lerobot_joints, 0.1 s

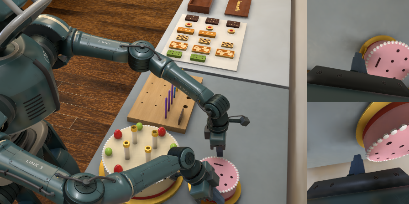R joints 79 15 -98 66 -132 56 68, 668 -72 924, 61 0 -79, 0 100 0, 0. L joints 84 7 -103 36 -88 68 -149, 658 118 921, 17 0 -99, -1 -100 0, 0. Torso joints 454. Base. Camera 585 -682 1822, -15 74 -66, 98 20 0
{"right_j1.pos": 78.5, "right_j2.pos": 14.8, "right_j3.pos": -98.2, "right_j4.pos": 65.7, "right_j5.pos": -131.6, "right_j6.pos": 56.0, "right_j7.pos": 67.6, "right_grip.pos": 0, "left_j1.pos": 83.8, "left_j2.pos": 6.7, "left_j3.pos": -102.8, "left_j4.pos": 36.4, "left_j5.pos": -87.6, "left_j6.pos": 68.5, "left_j7.pos": -149.4, "left_grip.pos": 0, "t1.pos": 454.4, "forward.pos": 0.0, "left.pos": 0.0, "turn_left.pos": 0.0}

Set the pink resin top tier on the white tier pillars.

{"right_j1.pos": 76.1, "right_j2.pos": 12.7, "right_j3.pos": -98.7, "right_j4.pos": 62.3, "right_j5.pos": -133.4, "right_j6.pos": 54.2, "right_j7.pos": 68.7, "right_grip.pos": 0, "left_j1.pos": 81.0, "left_j2.pos": 4.2, "left_j3.pos": -103.0, "left_j4.pos": 31.9, "left_j5.pos": -88.0, "left_j6.pos": 66.4, "left_j7.pos": -151.0, "left_grip.pos": 0, "t1.pos": 454.5, "forward.pos": 0.0, "left.pos": -0.1, "turn_left.pos": 0.0}
